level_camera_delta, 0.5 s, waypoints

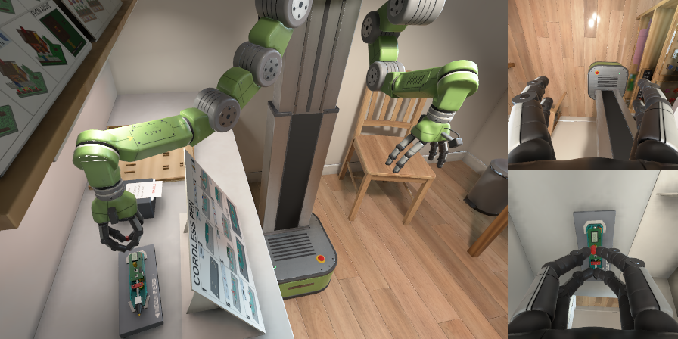R -288 603 438, 4 99 -13, 94 0 33, 5, tips 19 -10 147, 18 11 148, -18 7 146, -18 -6 146. L 504 495 671, 0 100 0, -98 0 -22, 126, tips 18 74 147, 18 -74 147, -18 -74 147, -18 74 147. Base. Camera 734, 3 63 78, 100 -5 0

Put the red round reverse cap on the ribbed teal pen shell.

R520546456499498500495t500506498i500491497m500496498r500504499 L500500500 B500500500
